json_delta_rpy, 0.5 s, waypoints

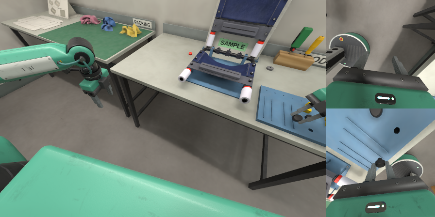R 550 -439 879, 8 20 -98, -82 -54 -18, 28. L 430 368 894, 0 0 -100, 100 -1 0, 72. Base. Head 15 51. Camera 127 20 1292, 61 16 -78, 26 -97 0

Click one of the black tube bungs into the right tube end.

{"right": {"position": {"x": 1.4, "y": 102.5, "z": 13.3}, "rotation": {"roll": -24.4, "pitch": -17.7, "yaw": 19.0}, "grip": 0.00}, "left": {"position": {"x": -0.1, "y": 0.1, "z": 0.0}, "rotation": {"roll": 0.1, "pitch": -0.3, "yaw": -0.1}}}
